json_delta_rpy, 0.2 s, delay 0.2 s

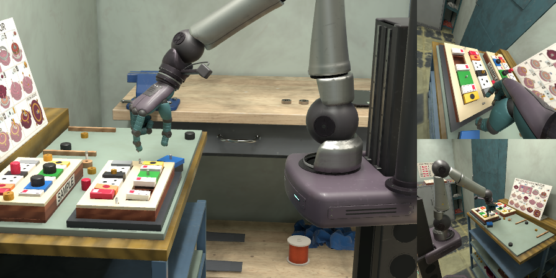R 462 -50 103, 0 -1 -100, 86 50 -1, 33, tips 16 14 124, 15 80 125, 7 43 74, -10 40 66, -21 39 59. Base. Camera 510 1387 547, -12 -95 -29, -99 12 0

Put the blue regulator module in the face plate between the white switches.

{"arm": {"position": {"x": -9.8, "y": -10.8, "z": -15.6}, "rotation": {"roll": 0.0, "pitch": -0.1, "yaw": 4.5}, "grip": 0.35}}
